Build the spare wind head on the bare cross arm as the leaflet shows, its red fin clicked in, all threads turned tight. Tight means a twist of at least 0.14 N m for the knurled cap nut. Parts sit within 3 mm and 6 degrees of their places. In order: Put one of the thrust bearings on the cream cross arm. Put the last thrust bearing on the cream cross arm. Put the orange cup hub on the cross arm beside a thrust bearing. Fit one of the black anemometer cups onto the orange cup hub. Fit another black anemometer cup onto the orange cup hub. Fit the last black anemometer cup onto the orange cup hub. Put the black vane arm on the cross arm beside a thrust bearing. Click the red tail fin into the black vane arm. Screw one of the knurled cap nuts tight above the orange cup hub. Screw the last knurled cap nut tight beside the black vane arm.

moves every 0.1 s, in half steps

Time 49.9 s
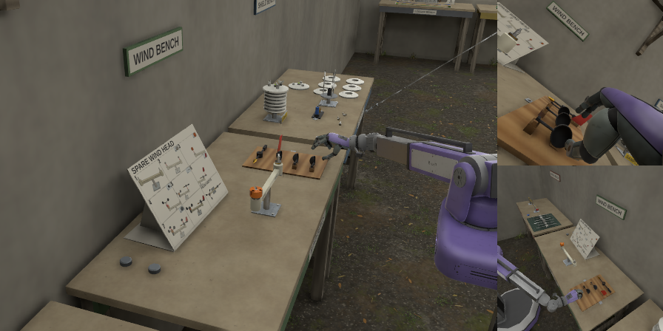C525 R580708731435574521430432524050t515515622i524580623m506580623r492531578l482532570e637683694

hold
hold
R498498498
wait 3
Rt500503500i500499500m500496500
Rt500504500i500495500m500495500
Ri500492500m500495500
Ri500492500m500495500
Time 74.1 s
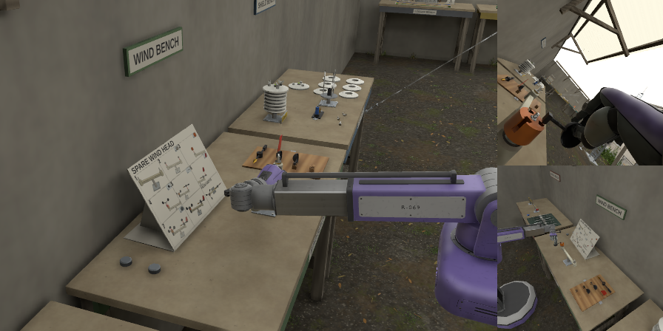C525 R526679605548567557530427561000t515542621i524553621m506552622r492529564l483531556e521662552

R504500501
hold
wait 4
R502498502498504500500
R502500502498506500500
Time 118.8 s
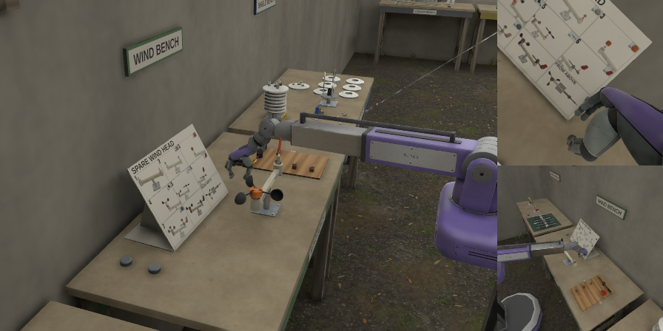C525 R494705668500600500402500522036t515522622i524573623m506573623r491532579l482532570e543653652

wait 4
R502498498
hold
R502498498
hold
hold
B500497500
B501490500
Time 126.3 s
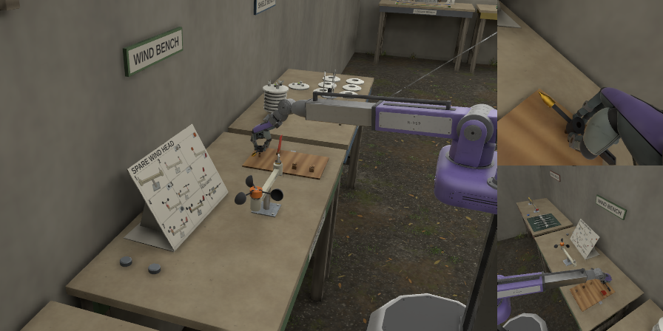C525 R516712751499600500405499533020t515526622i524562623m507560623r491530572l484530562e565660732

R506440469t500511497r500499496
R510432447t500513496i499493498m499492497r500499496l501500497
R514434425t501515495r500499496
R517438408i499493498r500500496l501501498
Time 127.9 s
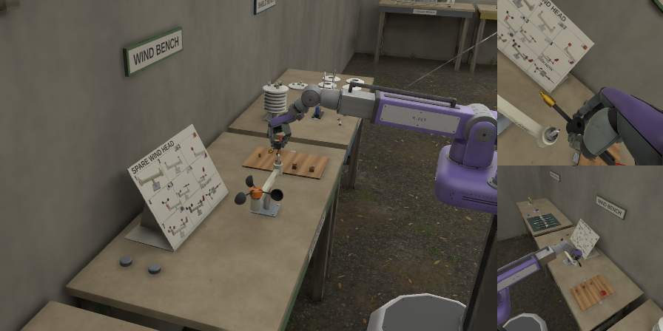C525 R530677681499600501406499533019t515527622i524562623m506559623r492528565l483531556e582629670

R511506461
R508510481
hold
hold
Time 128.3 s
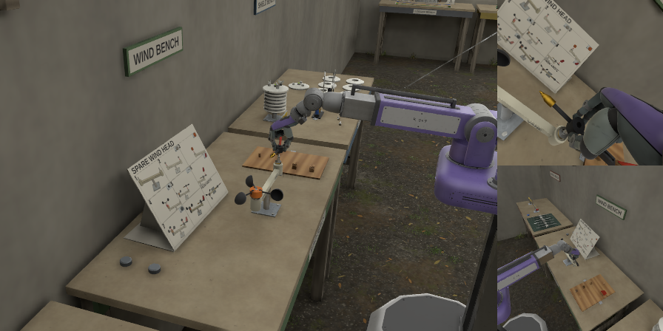C525 R531678675499600500406499533019t515527622i524562623m506559623r492528565l483531556e584630665

R502498502
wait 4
R502498502
hold
hold
R504498503
hold
hold
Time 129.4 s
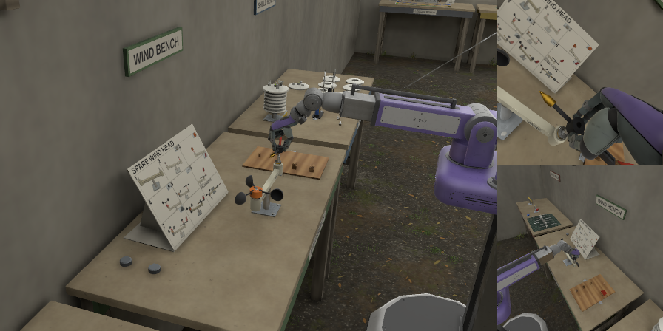C525 R531679676499600500405499533019t515527622i524562623m506559623r492528565l483531556e584631666

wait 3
R502502500502494500500t500514496
R500506502504488499500
R500510502504484499500
R500510502504486499500
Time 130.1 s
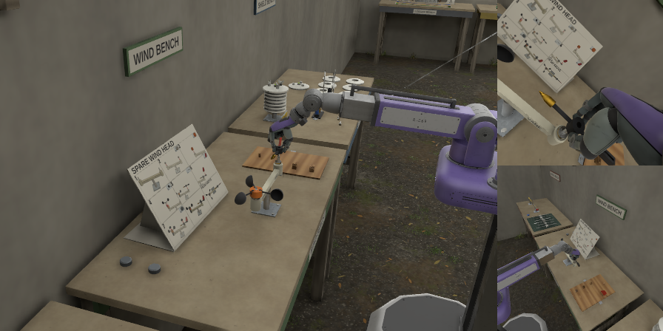C525 R531680676500600503404499526019t515527622i524562623m506559623r492528565l483531556e583632666

R502510502502490498500
R502510502
R502512502
R502514500
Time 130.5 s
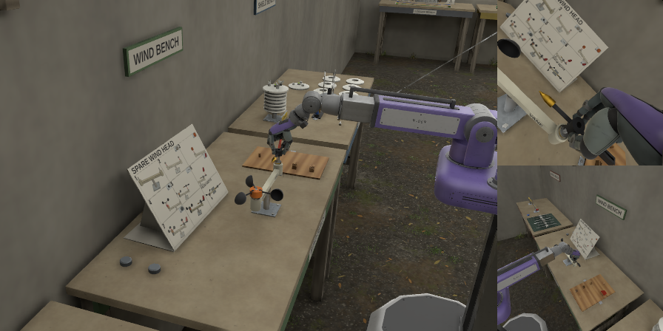C525 R531683676501600504402500522019t515527622i524562623m506559623r492528565l483531556e583634667

R502520500
R502524500
R504524503
R504518503
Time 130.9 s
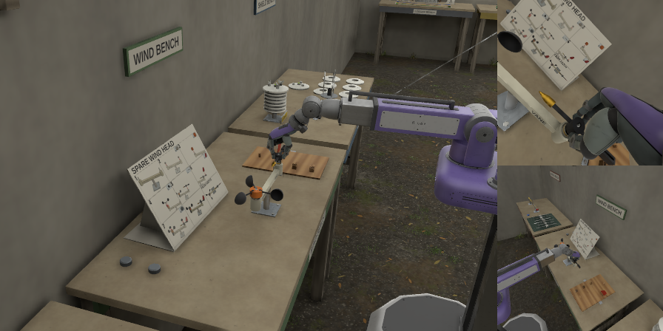C525 R531687676501600504402500522019t515527622i524562623m506559623r492528565l483531556e583638667

R502510500
hold
R502498500
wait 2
Rt500507498i499496499m500496498r500500499
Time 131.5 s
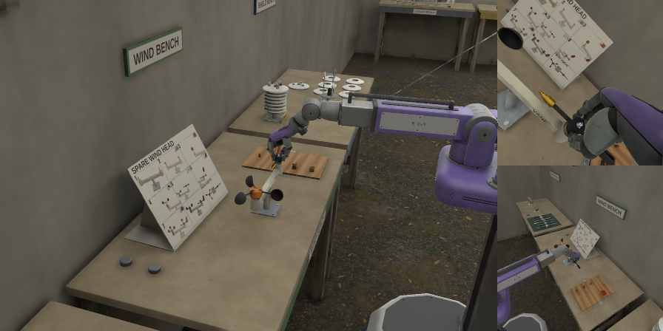C525 R531689676501600504402500522019t515527622i524562623m506559623r492528565l483531556e583639667

Rt499500500i500499500m500501500r500499500l500500499
Rt500499500i500501500r499500500l500500499
R502496502i500501500r500500499l500500501
R502484502t501500500i500501500m500501500r500501500l500500501
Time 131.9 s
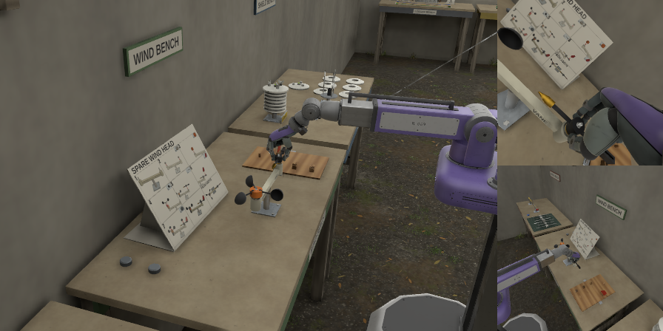C525 R531688676501600504402500522023t515525622i524563623m506561623r492528565l483531556e583639667

R504470503t500499500i500502500
R503462507t500495500i500505500m500505500l500500501
R505460515t500494500i500508500m500510500r500501505l500499505
R507464538500502500500t500496500i500507500m500511500r500501506l500500509
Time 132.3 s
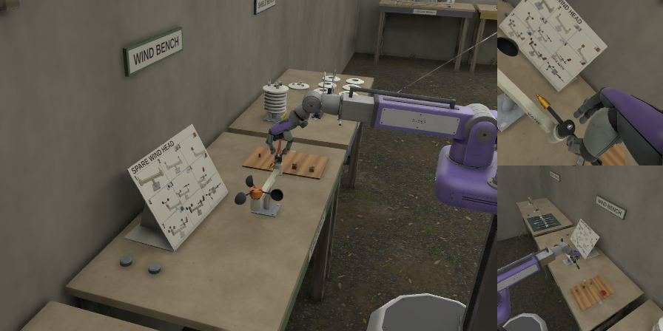C525 R531681678501600504402500522034t515520622i524569623m506568623r492529568l483531559e583633668

R509470563t500499500i500505500l500501510
R510480589498502500500t500502500r500501503l500501508
R512490610498504502500r500501503l500501504
R512504620r499501503
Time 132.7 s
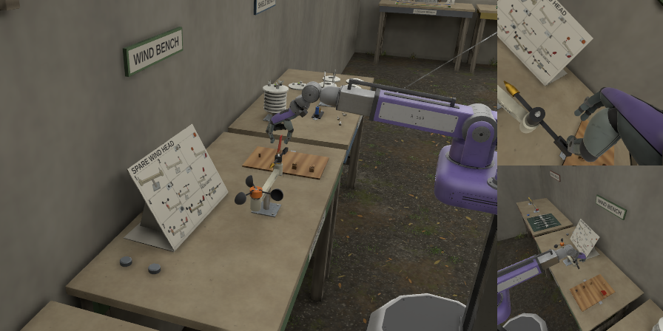C525 R533678696500600502403500524037t515521622i524573623m506573623r492531574l482531567e584630681

R510516622500504500500t500501500r499501503l500501502
R508526620500506500500r499501503l500501502
R506532617498506502500l500501502
R509536616498506502500l500500502
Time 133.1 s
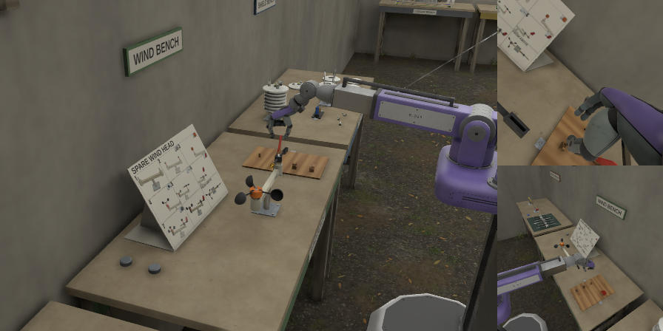C525 R534684720500600501404500527036t515522622i524573623m506573623r491532577l482532569e584634701

R511534616500506500500r500500501
R513530616500506500500
R515526617l501500501
R516524619500504500500
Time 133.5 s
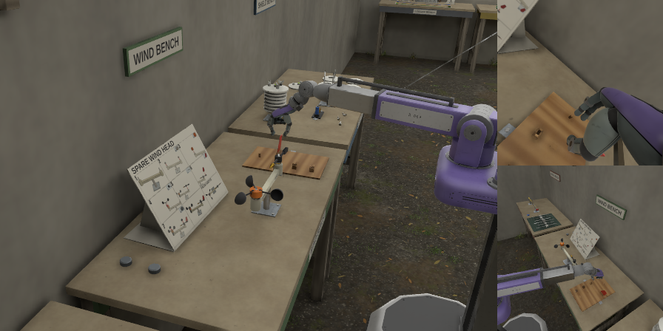C525 R536690743500600500405500530036t515522622i524573623m506573623r491532578l482532570e584640721

R517524615
R518526601
R515526582502502500500
R510526555
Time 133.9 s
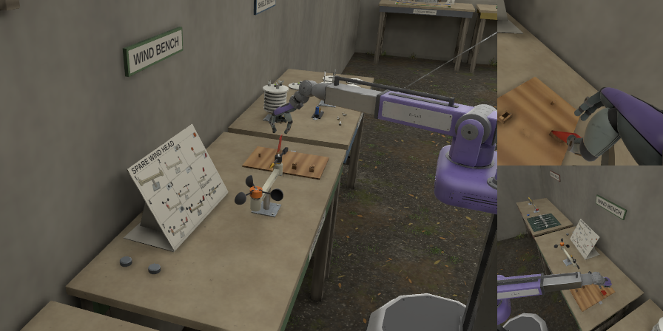C525 R539696762500600500405500532036t515522622i524573623m506573623r491532579l482532570e586644739

R506524532
R504514511
R504504503
hold
hold
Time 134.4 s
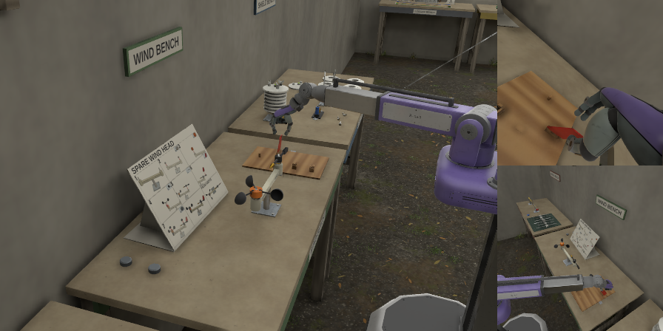C525 R539699765500600500405500532036t515522622i524573623m506573623r491532579l482532570e586647743

hold
hold
hold
R501496496
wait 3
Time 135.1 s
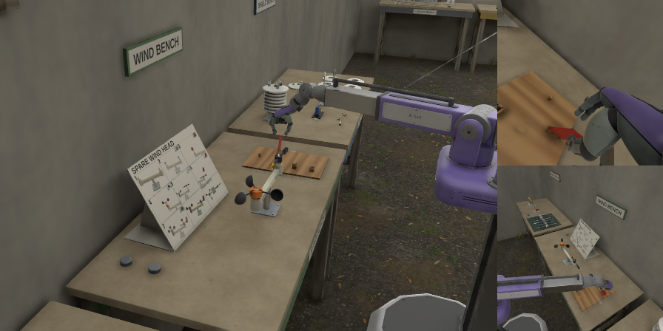C525 R539699764500600500405500532036t515522622i524573623m506573623r491532579l482532570e586647742

R500510498500500502500t500502500m500498500
R500524498t500505500i500496500m500495500
R500534498t500508500i500493500m500495500
R502538500t500504500i500491500m500495500
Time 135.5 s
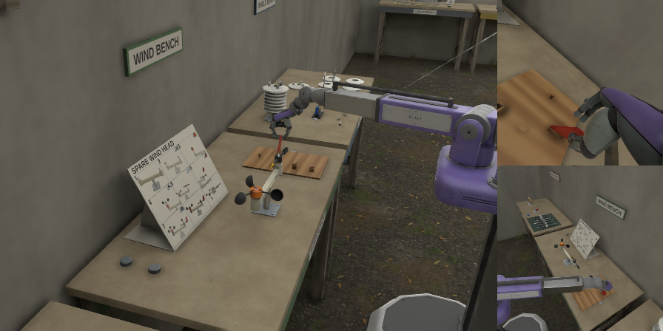C525 R539704764499600500405499532026t515527622i524568623m506569623r491532579l482532570e586651742

R502540498t500504500i500496500m500495500
R502538500t500504500i500496500m500495500
R502530500t500501500i499500500m500499500
R502522500t500505499i499496500m500497499r500499498l500500499
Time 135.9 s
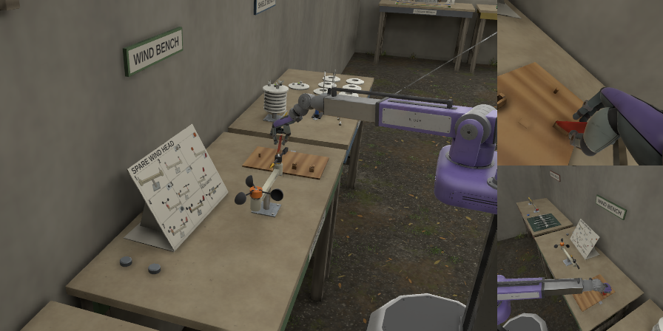C525 R539711764500600500405500532019t515530622i523564623m506565623r491532579l482532570e586658742

R502510498t500501500i500499500m500499500r500500499l500500501
Rt500503500m500498500
Rt501507498i500497499m500496499r500499497l501500499
Rt499500500i500501500m500500501r501500500l500501501
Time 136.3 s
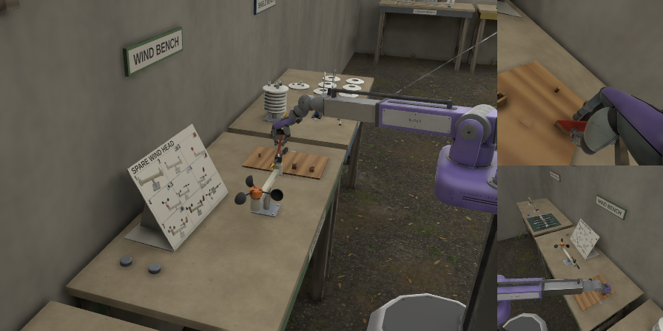C525 R539712764500600500405499532011t516535621i523561622m506561622r491531577l482532569e586659742

Rt500498500i500501500m500501500r500500501
Rt499496501r500500501
hold
Rt500502500i500499500m500496500
R502500500t500505500i500497499
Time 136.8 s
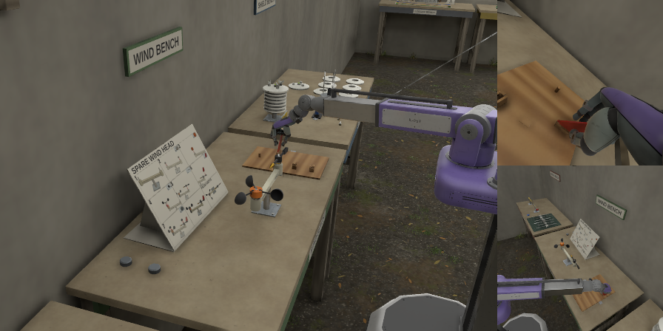C525 R539712764500600500405499532016t515532622i524563623m506563623r491531578l481532571e586659742

Rm500495500l501500500
Rt500504500m500495500
Rt500503500m500495500
Rt500503500i500501501m500495500
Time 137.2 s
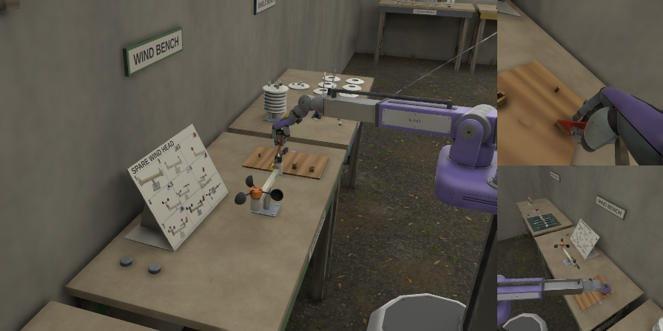C525 R539712764500600500405499532006t515537622i524560622m506556623r491531578l482532570e586659742

R502500498t500503500m500495500
Rt500499500m500498500
R500502500i500498500m500500499
R500502500498500500500i500496499m500500499
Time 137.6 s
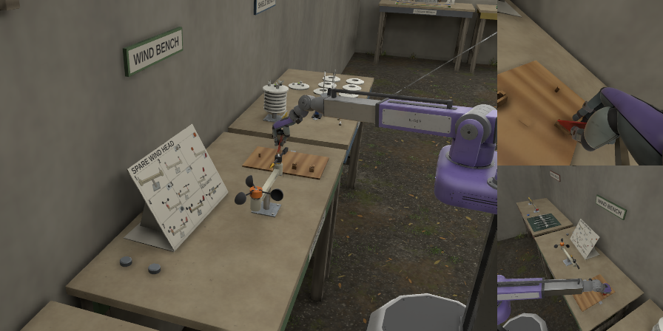C525 R539712764499600500405499532005t515537622i524561623m507554623r491531578l482532570e586659742

Ri500495499
hold
Ri500499500
R502500498i500497499
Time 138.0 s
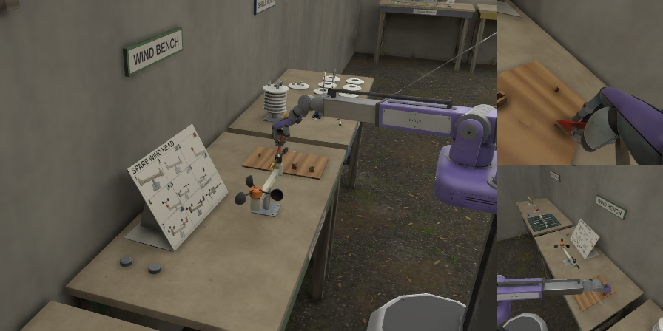C525 R539712764500600500405500532004t515537622i524556621m507554623r491531577l482532570e586659743

R502492498t500501500i500499500
R502482498t501506498i500498499m499497498r500500499l501500500
R500472498t501511496i499497499m499494497r500499496l501499497
R501464494t501514495i499495499m499493497l502499496
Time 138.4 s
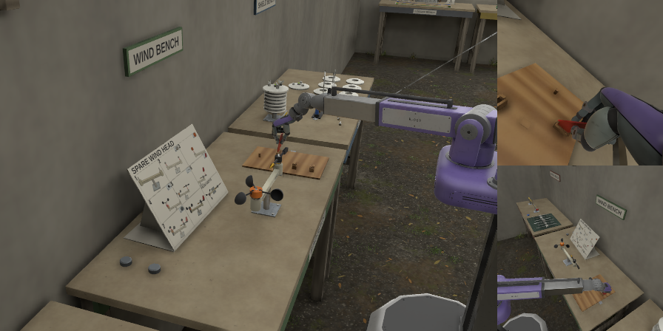C525 R539709764500600499405500532000t515539621i523554621m506553622r492531576l482532568e586657742

R500456478t501512495r500499496
R500450455500502500500t501511496i499494498r500499496l502500496
R499446429r500499496l501499496
R499444408502502500500r500499496
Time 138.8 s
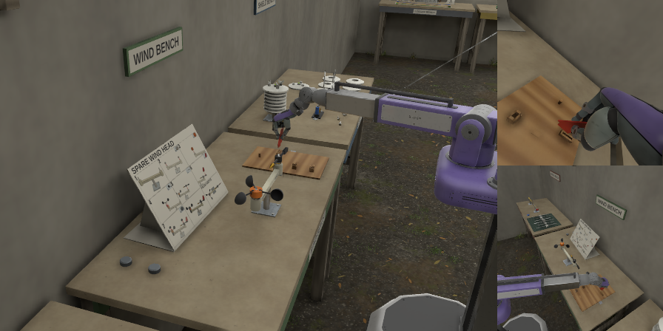C525 R538699754500600500406500533000t515540621i524554621m506553622r492529572l483531563e586649735

R499444396502502500500r500499496l501499496
R504444395r500499496
R507442396500502500500
R511438396500504498500r500499496l500500498
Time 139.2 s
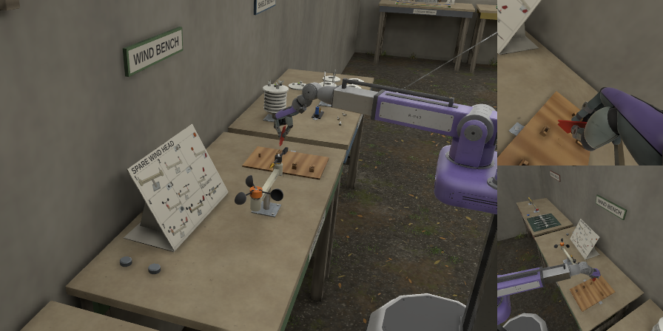C525 R539688733500600501406499535000t515540621i524554621m506553622r492528569l484530560e588640715

R513436399500504498500
R513434399500504498500
R511438400500504500500r500500497l501501499
R509444398500504500500
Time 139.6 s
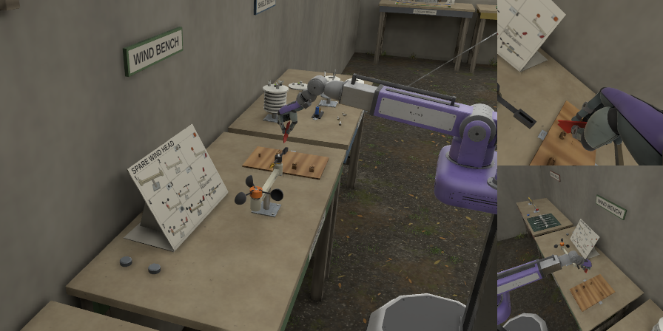C525 R541676712500600502407500538000t515540621i524554621m506553622r492528566l483530558e591629696

R504460405500504500500
R498476416500502498500
R495494440
R495504462
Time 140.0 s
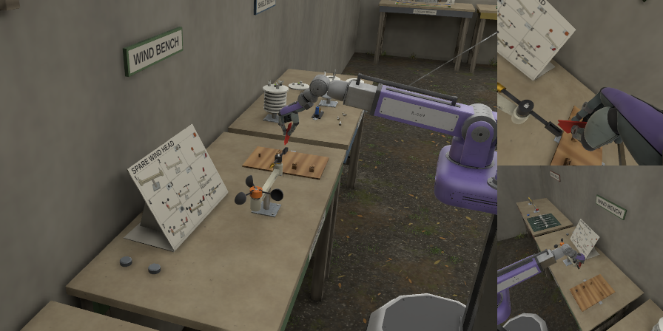C525 R540672697501600503408500539000t515540621i524554621m506553622r492528565l483531557e591625682

R499506482
R501504494
hold
hold
R502498500500502500500
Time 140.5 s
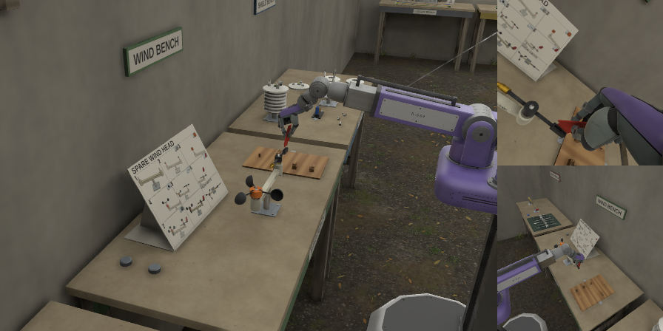C525 R540673696501600503408500539000t515540621i524554621m506553622r492528565l483531557e590626680

hold
hold
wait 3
R502498502
R503500505
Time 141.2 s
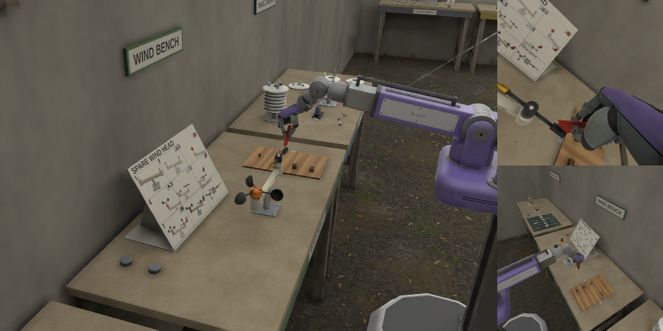C525 R540673696501600503408500540000t515540621i524554621m506553622r492528565l483531557e590626680

hold
Rt500511495r500501498
R502498500
hold
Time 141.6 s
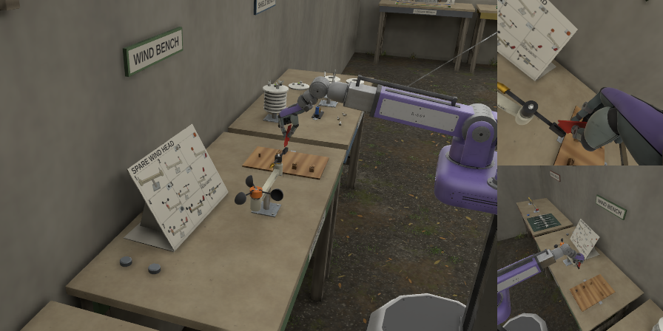C525 R540673696501600503408500540000t515540621i524554621m506553622r493529565l483531557e590626680

hold
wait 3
R500502498502496502500
R500506498506492503500
R500508498506492503500
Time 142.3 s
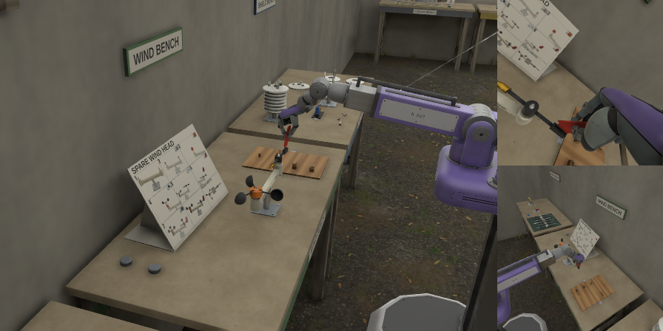C525 R540674696500600504407499537000t515540621i524554621m506553622r493529565l483531557e591627679

R500508498504494501500
R500508498502496500500
R502508500
R502506500
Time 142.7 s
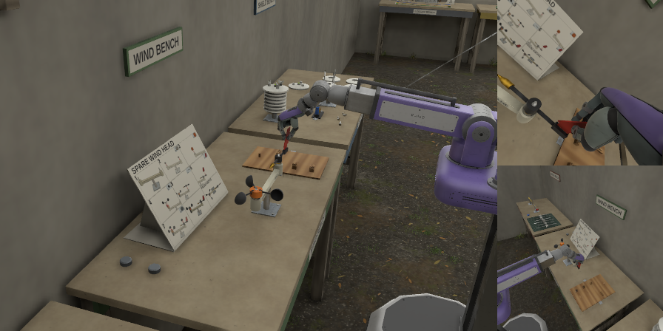C525 R540676695500600506406498534000t515540621i524554621m506553622r493529565l483531557e591629679

R502506500
R502508500
R502508500
hold
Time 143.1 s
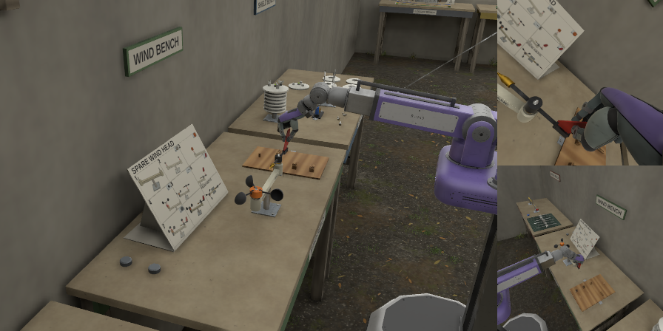C525 R540678695500600506406498535000t515540621i524554621m506553622r493529565l483531557e591630679

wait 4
Rt500510496i498494498r499500498
hold
hold
R502502502t501518492i498490496m500491495r500501499l500500501
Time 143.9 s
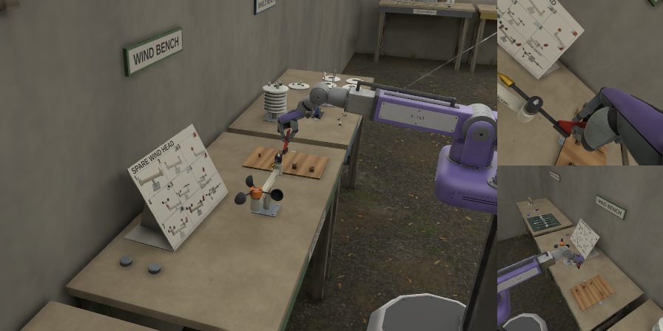C525 R540678695500600506406498535000t515540621i523554621m506553622r492528564l483531557e591630679

R502508502t503525488i498487495m499487493
R502510500t503525487
R502510500t503526487i497487495
R502510498r499500498l501500500
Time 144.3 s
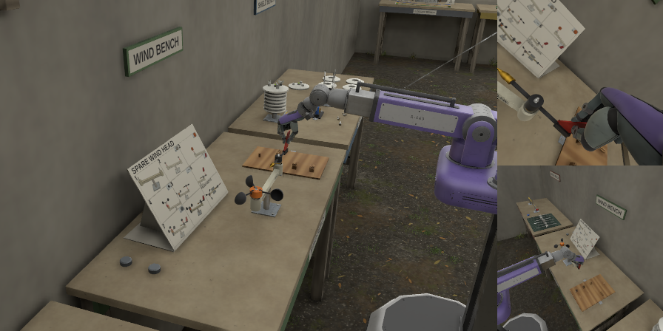C525 R540680696500600506406498535000t515540621i523552620m508552622r492529564l483531557e591632679

R502512498
hold
hold
R498502500
R498496500500496500500
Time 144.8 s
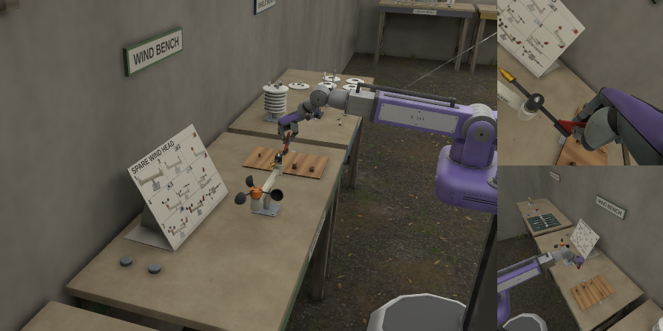C525 R540680696500600506406498535000t514540621i522552620m508552622r492529564l483531557e591632679

R496492501500492500500
R496490501500492500500t504527486
R496490501500492500500
R496494501500492500500
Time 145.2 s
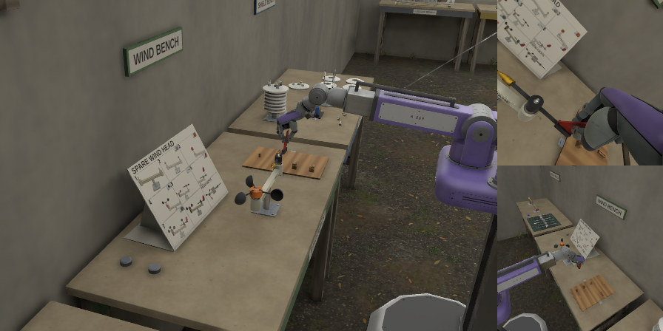C525 R539679696500600506405498530000t515540621i522552620m508552622r492529564l483531557e590631680

hold
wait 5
Rt502514494i499494498m498493497r500500499
Rt499500500i499500500m500499500r500500499l499500500
Rt500499500i500501500m500501500r499500500l499500500
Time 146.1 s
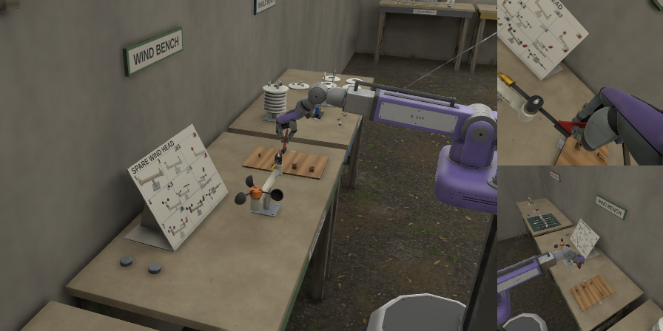C525 R538679696500600506404498528000t514538622i522553621m508552623r492529564l482531556e590631681

Rr499500500l501500500
Rt500500499i500501500m500501499r500500501l501500500
Rt500500499i500501500m500501499r501500500
Rt500496499i500505501m501506499r500500501l500500501
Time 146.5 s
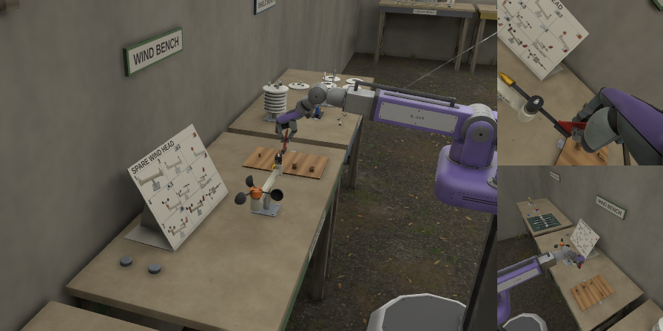C525 R538679696500600506404498528003t514537621i522554621m508554622r492529564l482531556e590631681

R502496502t500491500i501510502m500510500r500500503l500500506
R502486502t501489501i501512502m499513501r499501510l501499507
R502474500t501488501i501513501m499513501l500501507
R504462501t501489501i501512500m498512501
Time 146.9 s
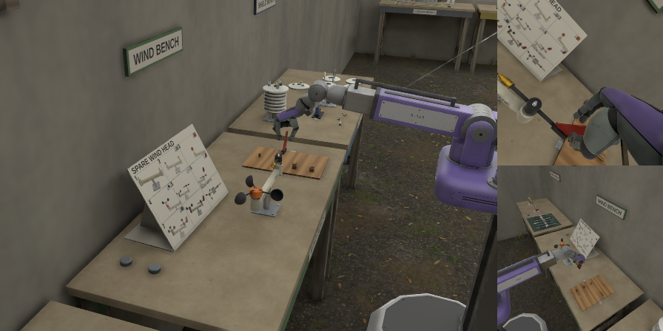C525 R538676696500600506404498528029t515525622i523568623m508569622r491530573l482530563e590629681

R504454501t500491500i500511500m499510500r500502505l500502507
R502456500i500507500
R502466500r500501503l500501505
R502480500t500499500m500501500
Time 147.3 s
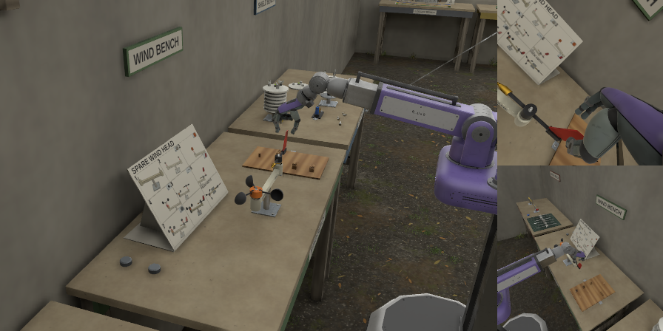C525 R538668696499600506404498528044t515518622i524577623m507577622r491531578l482532569e590623681

Rl500501502
hold
R502498502
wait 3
B500504500
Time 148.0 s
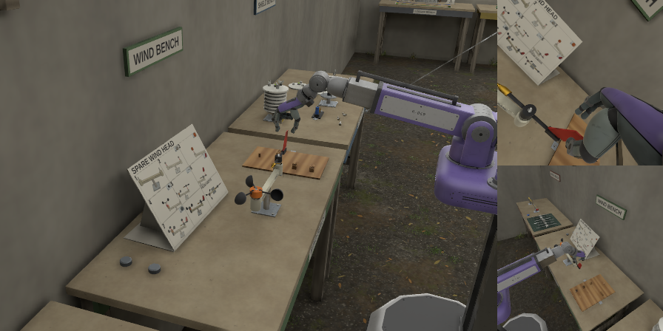C525 R538668696500600506404498528044t515518622i524577623m507577622r491531578l482532570e590622681

B501510500
B502517500
B503524500
B504531500
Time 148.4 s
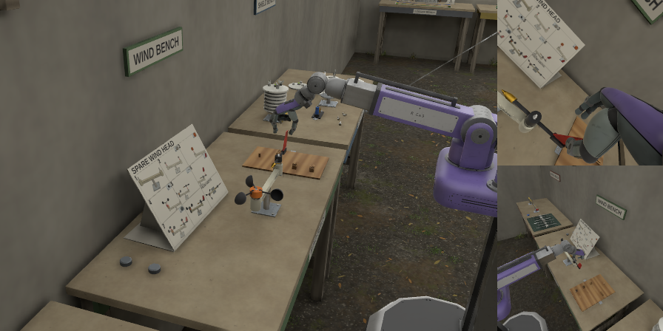C525 R535668690499600506404498528044t515518622i524577623m507577622r491531578l482532570e587622675

B505537500
B505543499
B506548499
R502498498 B507553500
